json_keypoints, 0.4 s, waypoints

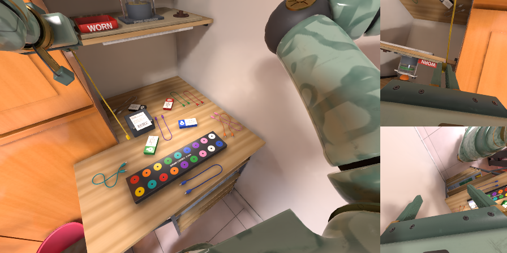R 142 -490 380, 0 0 -100, 0 100 0, 110. L 619 125 466, 89 -6 -46, 3 100 -6, 11. Base. Head -20 47. Camera 135 -28 591, 64 -24 -73, -34 -94 0
{"right": {"points": [141.9, -489.7, 499.9, 141.8, -554.7, 379.9, 141.8, -424.7, 379.8]}, "left": {"points": [512.5, 131.8, 520.7, 619.5, 140.3, 464.9, 618.5, 109.7, 466.8]}, "base": [0.0, 0.0, 0.000], "head": [-0.351, 0.816]}

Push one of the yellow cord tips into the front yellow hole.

{"right": {"points": [141.5, -489.5, 500.1, 141.4, -554.5, 380.1, 141.4, -424.5, 380.1]}, "left": {"points": [520.7, 111.5, 463.1, 628.2, 115.8, 408.9, 627.2, 95.6, 409.2]}}
